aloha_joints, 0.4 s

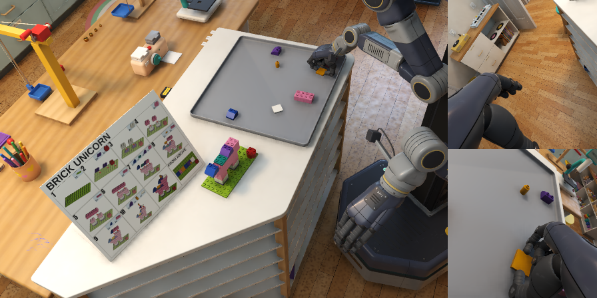R joints 78 -38 11 123 20 -51 -23, 114 -413 1, 0 0 -100, 35 -94 0, 15, tips 17 25 106, 17 67 107, 7 43 69, -10 40 61, -21 40 55. L joints 46 52 -52 107 35 -98 26, 516 232 235, 0 0 -100, -100 0 0, 96, tips 15 12 123, 21 -106 124, 4 -106 125, -13 -107 122, -28 -104 102. Torso joints 573. Base. Camera 909 553 1139, -22 -59 -78, -86 49 -14
[0.800, 0.913, -0.907, 1.872, 0.603, -1.711, 0.455, 1.00, 0.015, 0.012, 0.123, 0.021, -0.106, 0.124, 0.004, -0.106, 0.125, -0.013, -0.107, 0.122, -0.028, -0.104, 0.102, 1.364, -0.667, 0.188, 2.154, 0.354, -0.885, -0.398, 0.16, 0.017, 0.025, 0.106, 0.017, 0.067, 0.107, 0.007, 0.043, 0.069, -0.010, 0.040, 0.061, -0.021, 0.040, 0.055, 0.573, 0.000, 0.000, 0.000]

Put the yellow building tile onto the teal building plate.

[0.800, 0.912, -0.907, 1.872, 0.603, -1.711, 0.454, 1.00, 0.015, 0.012, 0.123, 0.021, -0.106, 0.124, 0.004, -0.106, 0.125, -0.013, -0.107, 0.122, -0.028, -0.104, 0.102, 1.385, -0.662, 0.187, 2.206, 0.352, -0.944, -0.398, 0.00, 0.017, 0.030, 0.104, 0.018, 0.061, 0.105, 0.007, 0.043, 0.065, -0.010, 0.041, 0.057, -0.021, 0.040, 0.052, 0.573, 0.000, 0.000, 0.000]
